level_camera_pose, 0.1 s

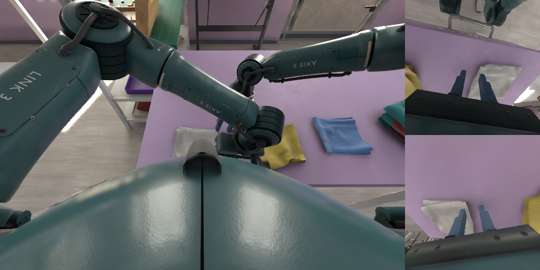R 71 452 319, -24 96 -15, 97 24 0, 30. L 66 452 212, -24 96 15, -97 -25 0, 30. Base. Head 0 57. Camera 1308, 0 84 54, 100 0 0
R518613330476596485597524500030 L517613303476596515403475500030 B500500500 E500500

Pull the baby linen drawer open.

R520609330485598485599516500030 L519609303484598515401484500030
